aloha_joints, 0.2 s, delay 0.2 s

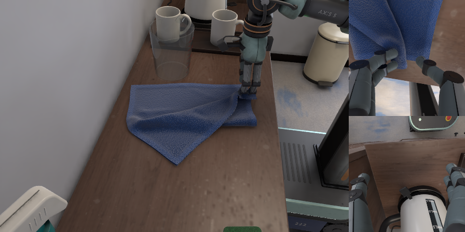R joints -14 0 124 0 -110 -90, 329 -238 906, 0 0 -100, 0 100 0, 126, tips 0 -75 146, 12 74 147, -12 74 147. L joints -9 2 109 3 -100 101, 367 247 851, 0 0 -100, 18 -98 0, 31, tips 0 24 146, 12 -23 147, -12 -23 147. Torso joints 827. Camera 444 859 1323, 12 -70 -71, -99 -17 0
[-0.154, 0.044, 1.905, 0.047, -1.750, 1.762, 0.24, 0.000, 0.024, 0.146, 0.012, -0.023, 0.147, -0.012, -0.023, 0.147, -0.245, -0.001, 2.162, -0.002, -1.918, -1.572, 1.00, 0.000, -0.075, 0.146, 0.012, 0.074, 0.147, -0.012, 0.074, 0.147, 0.827]

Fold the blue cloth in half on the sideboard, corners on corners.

[-0.008, 0.185, 1.845, 0.189, -1.840, 1.939, 0.23, 0.000, 0.025, 0.145, 0.012, -0.023, 0.147, -0.012, -0.023, 0.147, -0.245, -0.002, 2.163, -0.003, -1.918, -1.572, 1.00, 0.000, -0.075, 0.146, 0.012, 0.074, 0.147, -0.012, 0.074, 0.147, 0.827]
